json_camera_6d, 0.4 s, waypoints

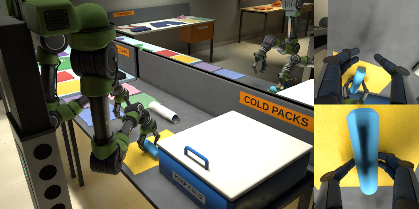R -40 217 1463, 3 91 42, -82 27 -51, 47, tips 0 -32 145, 12 32 147, -12 32 147. L -187 60 1582, 4 90 43, 67 -34 66, 34, tips 0 26 146, 12 -25 146, -12 -25 147. Base. Camera 1644, -4 -91 -42
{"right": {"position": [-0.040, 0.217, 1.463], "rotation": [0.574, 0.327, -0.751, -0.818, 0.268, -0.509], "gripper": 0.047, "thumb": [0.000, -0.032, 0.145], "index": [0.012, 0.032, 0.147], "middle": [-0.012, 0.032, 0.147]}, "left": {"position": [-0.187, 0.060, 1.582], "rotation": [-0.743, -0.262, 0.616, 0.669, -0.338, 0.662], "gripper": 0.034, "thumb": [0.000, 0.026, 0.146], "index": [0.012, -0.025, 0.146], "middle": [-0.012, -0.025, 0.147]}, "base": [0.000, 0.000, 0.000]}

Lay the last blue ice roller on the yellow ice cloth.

{"right": {"position": [-0.039, 0.217, 1.463], "rotation": [0.574, 0.326, -0.751, -0.818, 0.268, -0.509], "gripper": 0.068, "thumb": [0.000, -0.043, 0.145], "index": [0.012, 0.043, 0.147], "middle": [-0.012, 0.043, 0.147]}, "left": {"position": [-0.187, 0.060, 1.583], "rotation": [-0.743, -0.261, 0.617, 0.669, -0.339, 0.662], "gripper": 0.034, "thumb": [0.000, 0.026, 0.145], "index": [0.012, -0.025, 0.146], "middle": [-0.012, -0.025, 0.146]}, "base": [0.000, 0.000, 0.000]}
